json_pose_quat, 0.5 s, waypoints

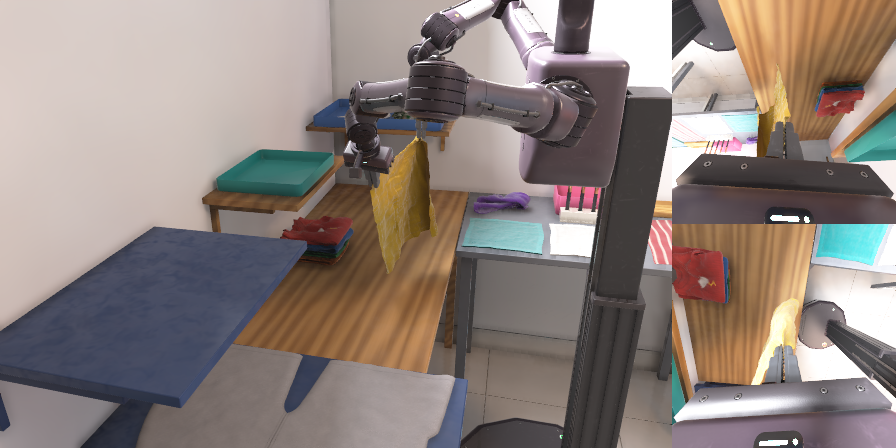R 403 -184 1233, 0 0 -100, -98 -20 0, 2. L 482 49 1164, -1 -57 -83, 99 -13 8, 2. Base. Camera 166 1374 1624, 28 -88 -39, -96 -29 -3
{"right": {"position": [0.403, -0.184, 1.233], "rotation": [0.001, 0.775, -0.632, 0.001], "gripper": 0.002}, "left": {"position": [0.482, 0.049, 1.164], "rotation": [0.223, 0.726, 0.621, -0.194], "gripper": 0.002}, "base": [0.000, 0.000, 0.000]}

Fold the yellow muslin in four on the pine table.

{"right": {"position": [0.389, -0.166, 1.226], "rotation": [-0.003, 0.856, -0.516, 0.006], "gripper": 0.000}, "left": {"position": [0.491, 0.062, 1.179], "rotation": [0.183, 0.783, 0.581, -0.125], "gripper": 0.005}, "base": [-0.001, 0.000, 0.000]}
